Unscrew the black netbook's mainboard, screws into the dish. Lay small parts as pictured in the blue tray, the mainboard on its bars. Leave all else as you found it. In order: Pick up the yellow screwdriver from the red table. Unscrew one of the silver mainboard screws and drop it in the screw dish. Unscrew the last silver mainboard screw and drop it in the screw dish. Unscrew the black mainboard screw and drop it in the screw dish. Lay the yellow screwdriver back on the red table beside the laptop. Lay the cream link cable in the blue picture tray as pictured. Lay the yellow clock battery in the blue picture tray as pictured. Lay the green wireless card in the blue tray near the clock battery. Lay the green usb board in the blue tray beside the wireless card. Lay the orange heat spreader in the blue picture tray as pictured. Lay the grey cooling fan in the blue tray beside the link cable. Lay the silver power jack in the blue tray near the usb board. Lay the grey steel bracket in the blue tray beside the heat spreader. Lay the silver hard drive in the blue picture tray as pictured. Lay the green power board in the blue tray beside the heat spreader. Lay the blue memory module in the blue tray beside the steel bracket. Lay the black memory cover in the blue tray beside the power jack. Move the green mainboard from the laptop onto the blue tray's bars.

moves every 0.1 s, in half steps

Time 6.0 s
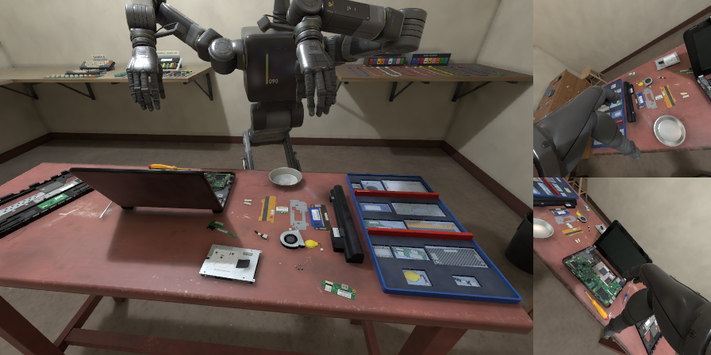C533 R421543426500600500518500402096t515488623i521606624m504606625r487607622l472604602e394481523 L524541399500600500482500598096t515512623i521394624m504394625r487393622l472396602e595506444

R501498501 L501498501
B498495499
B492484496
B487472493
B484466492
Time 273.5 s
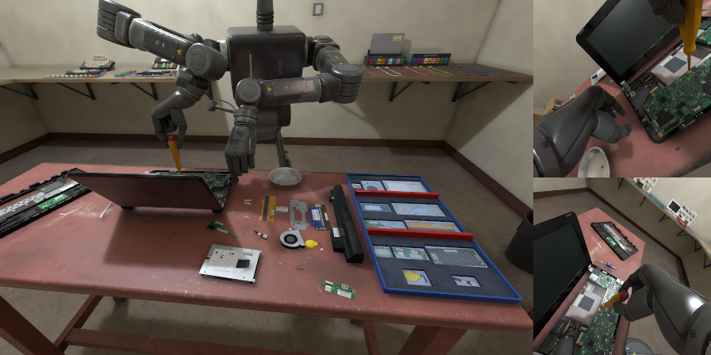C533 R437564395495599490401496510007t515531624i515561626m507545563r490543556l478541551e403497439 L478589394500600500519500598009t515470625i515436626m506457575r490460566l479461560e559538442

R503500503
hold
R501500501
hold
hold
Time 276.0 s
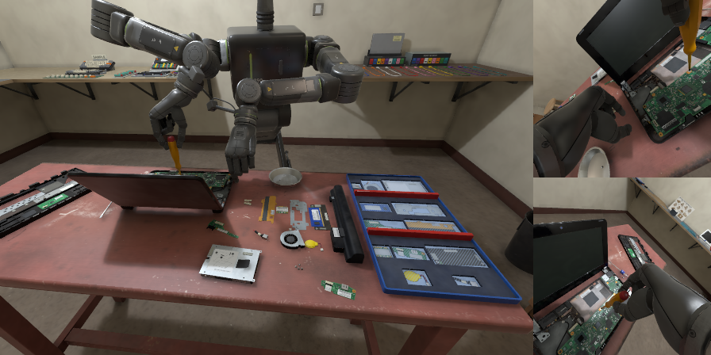C533 R436564395501599489407497463007t515531624i515561626m507545563r490543556l478541551e393497447 L478588394500600500519500598009t515470625i515436626m506457575r490460566l479461560e559538442

R499500501500384500500e402552583
R499500499500384500500
R500500497499388501500
R500500497497392500500
R501500499499400499500
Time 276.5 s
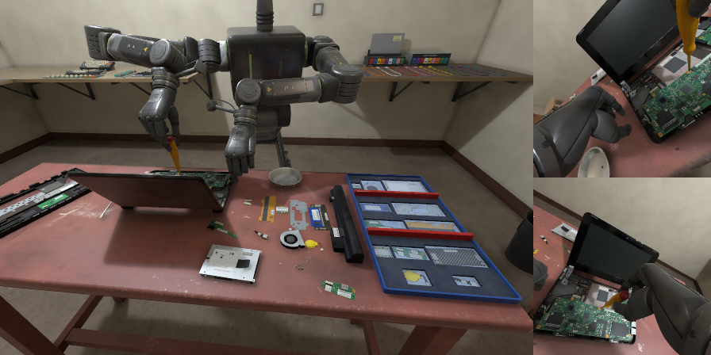C533 R436564394509599495479497402007t515531624i515561626m507545563r490543556l478541551e373510467 L478589394500600500519500598009t515470625i515436626m506457575r490460566l479461560e559538442

R500502500499410499500e473532550
R501502499499414499500
R501500499500418500500
R501500499500420500500
R503500497499420499500e505510479
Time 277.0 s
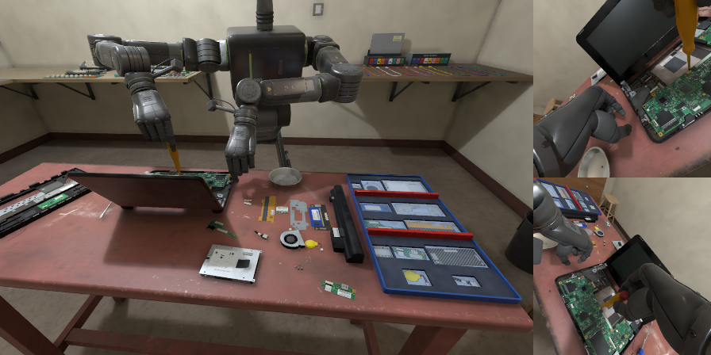C533 R436564394510599503552497414007t515531624i515561626m507545563r490543556l478541551e369514473 L478589394500600500519500598009t515470625i515436626m506457575r490460566l479461560e559538442

R504500499500416497500
R506500500501414499500e523520451 Le497502500
R506500500500406500500
R506500503501396499500
R507500504501388499500
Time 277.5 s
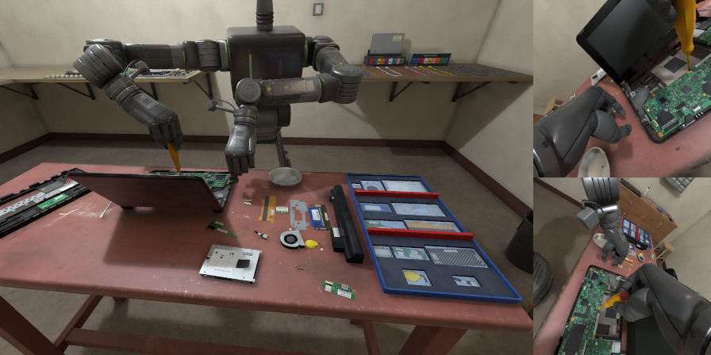C533 R437564393505599510597497477007t515531624i515561626m507545563r490543556l478541551e376517460 L478589394500600500519500598009t515470625i515436626m506457575r490460566l479461560e559538442

R508500503501384499500
R508500503500384500500e584498411
R507500504500384500500e589488419
R504500507501386501500e589486431
R504500507501386501500e584488443
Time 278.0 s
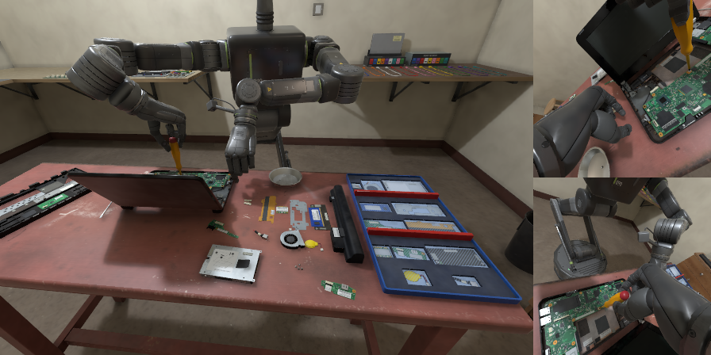C533 R438564394496599510572496570007t515531624i515561626m507545563r490543556l478541551e396516439 L478589394500600500519500598009t515470625i515436626m506457575r490460566l479461560e559538442

R504500507500390503500e575470457
R501500507500398503500e567446470
R500498506500414503500e554438485
R498498504500448503500
hold
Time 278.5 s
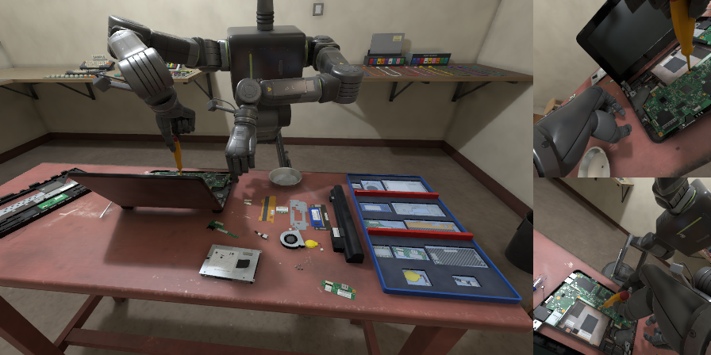C533 R438564395490599504502496600007t515531624i515561626m507545563r490543556l478541551e410505433 L478589394500600500519500598009t515470625i515436626m506457575r490460566l479461560e559538442

hold
hold
hold
R501500501500500500500
hold
